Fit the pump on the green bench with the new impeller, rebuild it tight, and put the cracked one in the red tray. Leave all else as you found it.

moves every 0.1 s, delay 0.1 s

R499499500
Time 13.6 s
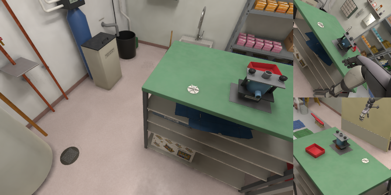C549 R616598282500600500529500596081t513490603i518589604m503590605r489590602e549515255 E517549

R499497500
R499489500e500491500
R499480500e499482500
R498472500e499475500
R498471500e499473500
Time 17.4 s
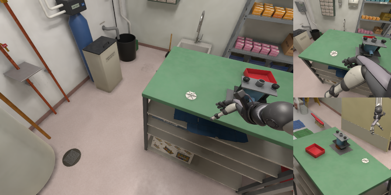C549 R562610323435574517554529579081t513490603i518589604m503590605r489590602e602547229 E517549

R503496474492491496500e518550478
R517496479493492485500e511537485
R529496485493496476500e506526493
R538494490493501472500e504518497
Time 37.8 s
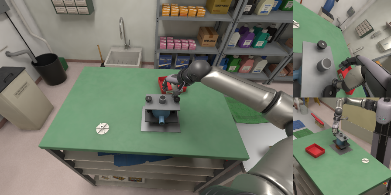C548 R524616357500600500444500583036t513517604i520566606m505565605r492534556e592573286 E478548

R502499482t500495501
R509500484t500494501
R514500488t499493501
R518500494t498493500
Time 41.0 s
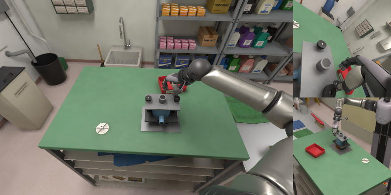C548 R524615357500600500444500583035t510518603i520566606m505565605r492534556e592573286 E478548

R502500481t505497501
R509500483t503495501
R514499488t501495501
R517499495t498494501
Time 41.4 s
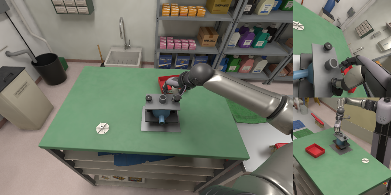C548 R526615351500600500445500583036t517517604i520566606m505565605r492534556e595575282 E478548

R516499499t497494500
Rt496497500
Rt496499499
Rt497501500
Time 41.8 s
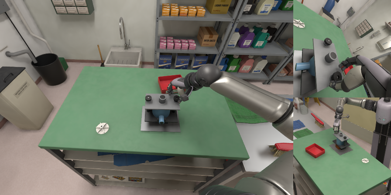C548 R530615351500600500445499583043t513510605i520566606m505565605r492534556e596576279 E478548

hold
R499499500t499503500
hold
Rt500504500
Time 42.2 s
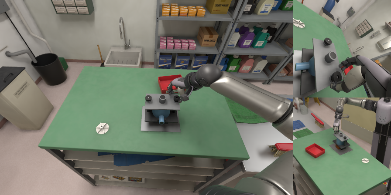C548 R530615351500600500445500583043t511510605i520566606m505565605r492534556e596576279 E478548

hold
Rt501504500
R499500500t501505499
R502500505
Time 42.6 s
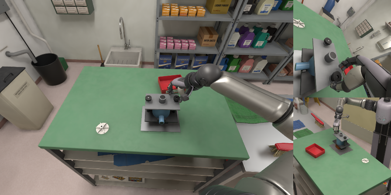C548 R530615351500600500445500583042t512511605i520566606m505565605r492534556e596576279 E478548

R505500511t501505499
R503499516t501505500
R499499518t502506500
R492500516
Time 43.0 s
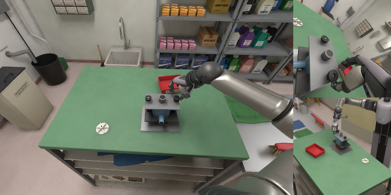C548 R531615356500600501444499583040t511513604i520566606m505565605r492534556e595575281 E478548

R487500513
R482500507t503502500
R481499501t503500500
R483499493t501498500
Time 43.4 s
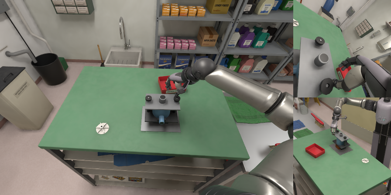C548 R527615359500600500444500583036t514517604i520566606m505565605r492534556e592573286 E478548

R486499488t499496501
R492499484
R498499482t499497500
R506500482t499497500
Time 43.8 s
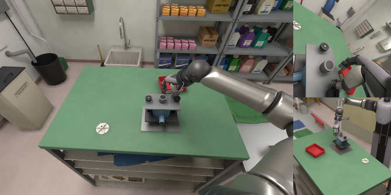C548 R524615355500600501445499583038t514515605i520566606m505565605r492534556e593573285 E478548

R512500485t498497500
R519500487t498497500
R523500489t496498500
R518500492
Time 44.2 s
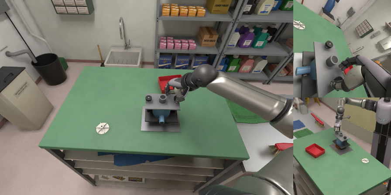C548 R529615350500600501445499583041t513512605i520566606m505565605r492534556e596576279 E478548

Rt499501500
R502500498t501501500
hold
Rt501501500
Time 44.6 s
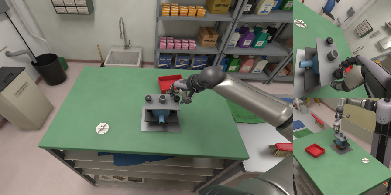C548 R532615349500600501445499583041t512512605i520566606m505565605r492534556e598577277 E478548

hold
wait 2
R499499501
hold
hold
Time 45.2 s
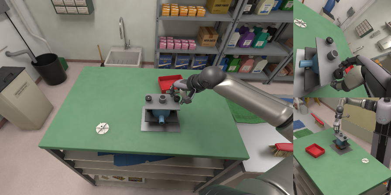C548 R532615349500600500445500583040t512513605i520566606m505565605r492534556e597577277 E478548

hold
R499500499
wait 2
Rt500505500i500494500m500495500
R499501499
Rt500505500i500494500m500495500
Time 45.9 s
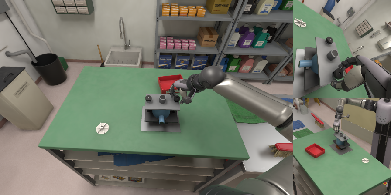C548 R532615349500600500445500583033t512516605i520561606m505562605r492534556e597577277 E478548

Rt500505500i500494500m500495500
Rt500505500i500494500m500495500
Rt500505500i500493500m500495500
Rt500503500i500498500m500495500
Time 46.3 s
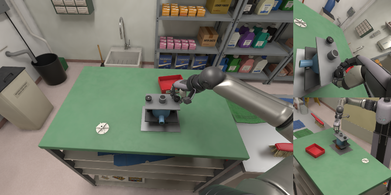C548 R532616349500600500445500583023t513520605i520556606m505557606r492534556e598577277 E478548

Rt500503499i500496499m500499499
R499499500500492500500t501508498i499494498m500497498r500500499
R499499500500477500500t501513496i499492497m500495497r500500497
R499498500500462500500t501514496m500494498
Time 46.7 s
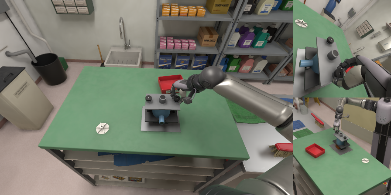C548 R532616349500600500437500578021t513521604i520554606m506556605r492534554e597577277 E478548

R500498500500454500500
R500498500500452500500r500500498
R499498500501452500500t501512497i499492498m499494498r500500498
R499498500501452500500r500500498
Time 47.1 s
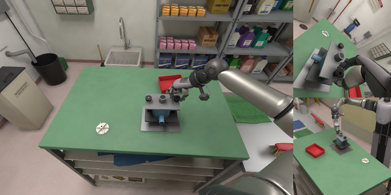C548 R532615349500600500406500535021t513522604i521555605m506556605r492534552e595575282 E478548

R499498499501451500500
R499497499500460500500i498492498r500500498
R499498499500475500500
hold
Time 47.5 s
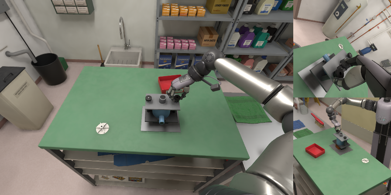C548 R532615349500600500401500488021t513522604i520555606m505556605r492534549e589572290 E478548

Rr500501498
hold
hold
R499492500500501500500
R500484498500503500500r500501499
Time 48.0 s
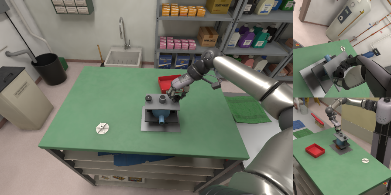C548 R532615349500600500401500485021t513522604i520555606m505556605r492535548e589571290 E478548

R506476493500508500500
R513475485500514500500
R522482476500520500500
R529493470500523500500
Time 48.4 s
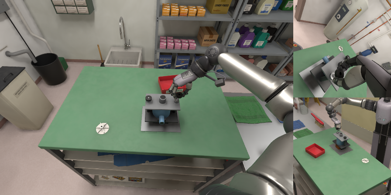C548 R535608346500600500400500496021t513522604i520555606m505556605r492536547e594573284 E478548

R532506467500524500500
R531515467500524500500e522526444
R529523469500524500500
R527528471500524500500
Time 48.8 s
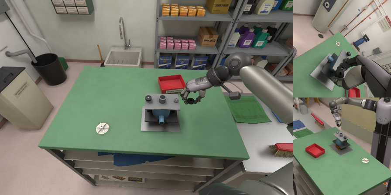C548 R545610336500600500403499524021t513522604i520555606m505556605r492536547e601582266 E478548

R526532473500524500500
R523535475499524500500
R521539478499524500500
R518541481500525500500
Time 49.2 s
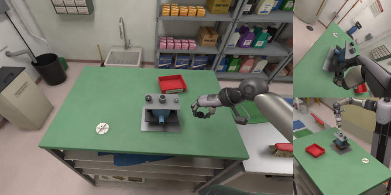C548 R554621327499600500414499550021t513522604i520555606m505556605r492536547e603587248 E478548

R515544484500525500500
R512545487500524499500
R508546490500524499500
R506546493500523500500
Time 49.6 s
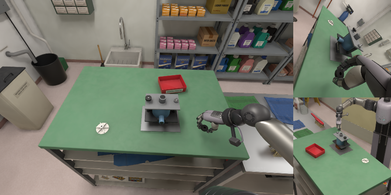C548 R560636322500600500432500573021t513522604i520555606m505556605r492536547e602588236 E478548

R503540496500520500500
R501532498500515500500e498507496
R499522499500509500500
R499515500
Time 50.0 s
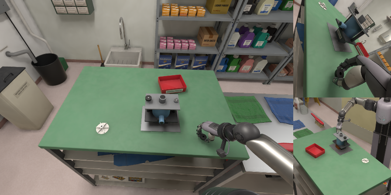C548 R561649320500600500450500586021t513522604i520555606m505556605r492536547e601590234 E478548

R499509500
hold
hold
hold
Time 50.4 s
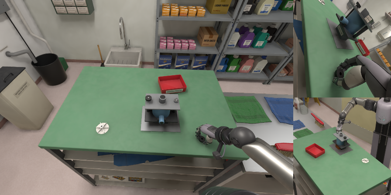C548 R561652320499600500452499588021t512522604i520554606m505555605r492536547e601590234 E478548

Rt501506499i499496499m500497499
Rt501500500i501500500m500499500
Rt500498500i500502500m500502500
Rt500497500i500503500m500503500
Rt500496500i499504500m500504500
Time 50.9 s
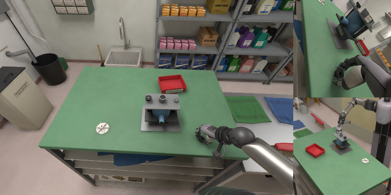C548 R561652320499600500452499588024t512520604i520556606m505557605r492536547e601590234 E478548

Rt500493500i500509500m500507500r500499502
Rt500492500i500510500m500505500r500499504
Rt500493500i500509500r500499506
Rt500494500m500501500
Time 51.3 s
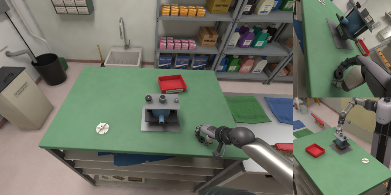C548 R561652320499600500452499588036t512515604i520564605m505563605r492535549e601590234 E478548

Rm500501500r500499504
R499496500r500500503
R499487500500501499500t500503500i501500500m501500500
R498473501500503499500t501509500i500496500m500497500r500501500
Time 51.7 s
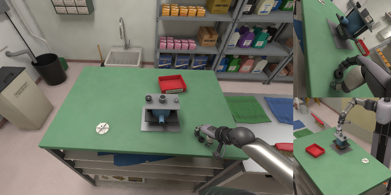C548 R561652320500600500452500588042t512511604i520567605m505564605r492534555e601590234 E478548

R495459502500508500500t501514499i500493500m500495499r500500498
R489448505500511500500t500501500i500498500m500501500r500500501
R482442508500514500500
R474441513500515500500
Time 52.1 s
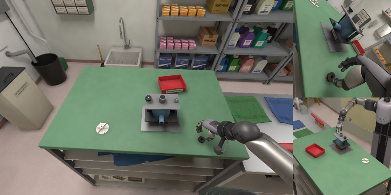C548 R559638321500600500460500592031t513519604i520563605m505562605r492534555e601589234 E478548

R467443516500516500500
R460447520500517500500
R456452522500517500500
R452457524500517500500
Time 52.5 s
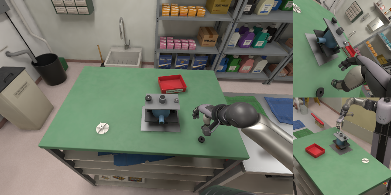C548 R548619326500600500478500597036t513515604i520564605m505564605r492534556e603586252 E478548

R448462526500516500500
R445466527500516500500
R443471528500516500500
R441476528501516500500
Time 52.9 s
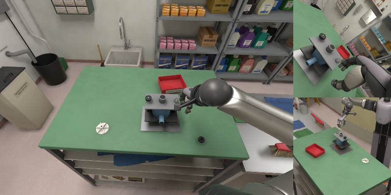C548 R531606335500600500497500600036t513515604i520564605m505564605r492534556e596575279 E478548

R439483529501516500500
R440493528501516500500
R443504527500516500500
R453514521500514500500
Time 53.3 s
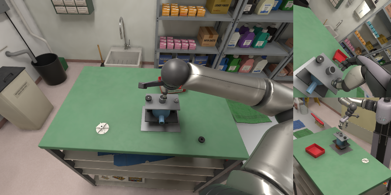C548 R510602346501600500518500598036t513515604i520564605m505564605r492534556e578563300 E478548

R469521514500510500500
R484519506501507500500
R495512502
hold
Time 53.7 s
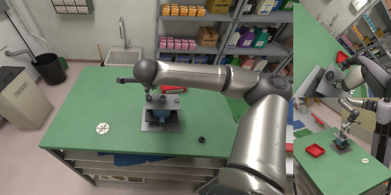C548 R502608350501600500528500596036t513515604i520564605m505564605r492534556e568562307 E478548

hold
hold
R498505498
R499510498
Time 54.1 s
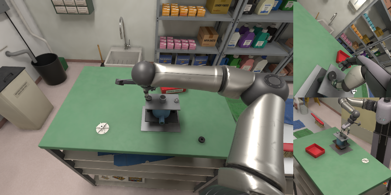C548 R502609350501600500529500596036t513515604i520564605m505564605r492534556e568563307 E478548

R499515498
R499516499
R499516499
R499513499
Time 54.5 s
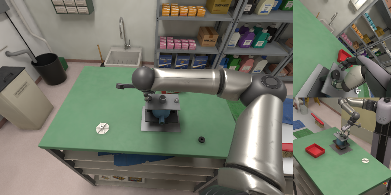C548 R501614350501600500529500596036t513515604i520564605m505564605r492534556e568564307 E478548

R499509499
hold
hold
hold
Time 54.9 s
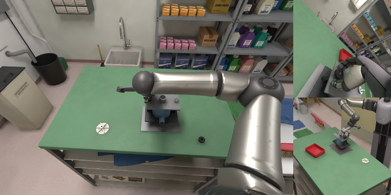C548 R501616350501600500529500596036t513515604i520564605m505564605r492534556e568565308 E478548

Rt500503500i500496500m500496500
R500499499t500504500i500495500
Ri500495500m500496500
Rt500504500i500495500m500496500
Ri500495500m500496500
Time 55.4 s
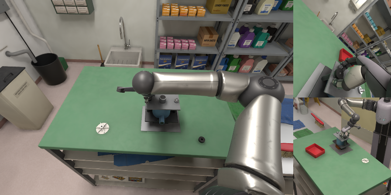C548 R502616350501600500529500596028t513519604i520559605m505559605r492534556e568565307 E478548

Rt500503500i500495500m500496500
Rt500503500i500500499m500498500
Rt500502500i499497500
Rt501510497i499493498m500495498r500500498
Rt501518495i498489497m499492497
Rt502520494i498488496m499490496r500500497
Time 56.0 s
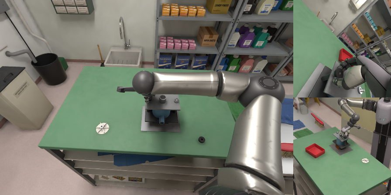C548 R502616350501600500529500596021t513523604i520555605m505556605r492534554e568565307 E478548

Ri498488497
Rm500490497r500500498
Rr500500498
R500499499i499488496m500490496r500500498
hold
Rt501520493r500500498
R500499499500488500500
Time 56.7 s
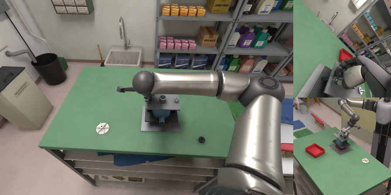C548 R502616350501600500529500596020t513522604i521554605m505555605r492534550e568565307 E478548

R500499499500466500500e526510485
R500499498500446500500r500501498
R500499498500435501500
R500499498500433501500
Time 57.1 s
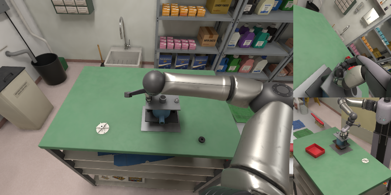C548 R502616350501600499479501598020t513523604i521555605m505555605r492535548e578568301 E478548

R500499499500435501500
R500498499501443501500
R499498499501462501500
hold
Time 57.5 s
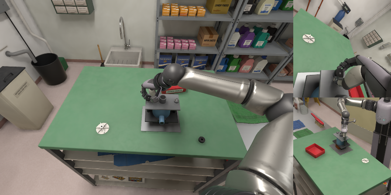C548 R502616350500600500423500563020t513523604i521555605m505556605r492535548e583570296 E478548

hold
hold
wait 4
R500498498
hold
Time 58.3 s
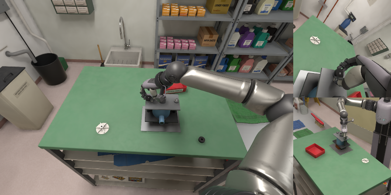C548 R502616350500600500420500560020t513523604i521555605m505556605r492535548e583570296 E478548

hold
Rt500517495i498490497m500491497r500501499
Rt500508498i499495499m500496499
Rt500499500i500501500m500501500r500499500
Rt500498500i500502500m500502500r500499501
Rt500497500i500502500m500503500
Rt500496500i500503500m500503500
